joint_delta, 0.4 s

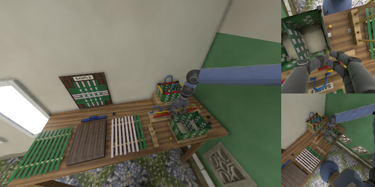R joints 103 51 -118 117 -67 4 70, 646 -282 176, -5 10 -99, 11 99 9, 0, tips 0 -9 175, 15 12 178, -15 2 174. Torso joints 801. Base. Camera 142 -5 826, 76 3 -65, 4 -100 0

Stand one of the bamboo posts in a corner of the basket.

R497500499502503489501500t500513494i500480491m500494497 B500500500
